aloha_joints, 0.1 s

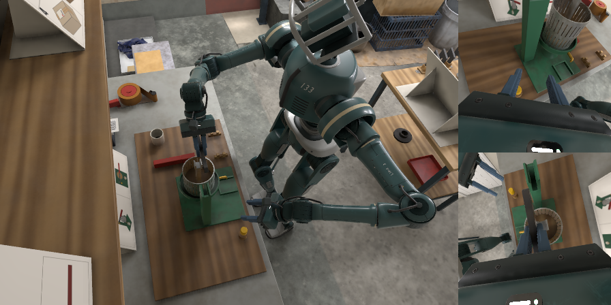R joints 76 9 -55 82 -102 89 -16, 504 77 1142, 7 51 -86, 99 -15 -1, 12. L joints 41 94 -62 126 -80 22 -25, 416 285 1026, 56 -54 -63, -69 -72 0, 51. Torso joints 473. Base. Camera 691 644 2050, -25 -49 -83, -92 39 5
[0.708, 1.643, -1.076, 2.195, -1.395, 0.385, -0.440, 0.46, 1.320, 0.150, -0.965, 1.426, -1.772, 1.553, -0.277, 0.11, 0.473, 0.000, 0.000, 0.000]

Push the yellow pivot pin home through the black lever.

[0.723, 1.670, -1.184, 2.100, -0.918, 0.369, -1.018, 0.46, 1.344, 0.110, -0.972, 1.346, -1.780, 1.539, -0.310, 0.00, 0.473, 0.000, 0.000, 0.000]
